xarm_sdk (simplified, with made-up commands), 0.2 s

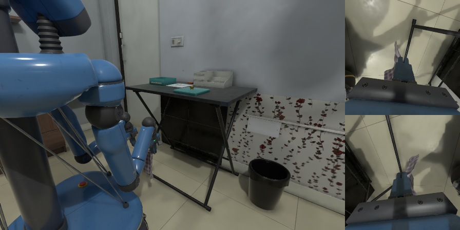R 464 -35 375, 25 12 -96, -97 1 -25, 2. L 465 171 355, 24 -3 -97, 97 1 24, 2. Base. Camera -178 -717 922, 73 60 -31, 64 -77 0
right.set_servo_cartesian([464.5, -35.1, 375.2, -165.3, 6.8, -88.8])
right.set_gripper_position(19)
left.set_servo_cartesian([464.5, 170.7, 355.2, 166.1, 1.5, 90.0])
left.set_gripper_position(20)
base.move(0.0, 0.0, 0.0)

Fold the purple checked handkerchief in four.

right.set_servo_cartesian([464.5, -35.1, 395.9, -165.3, 6.9, -88.8])
right.set_gripper_position(0)
left.set_servo_cartesian([464.6, 170.7, 374.9, 166.2, 1.5, 90.0])
left.set_gripper_position(30)
base.move(0.1, 0.0, 0.0)
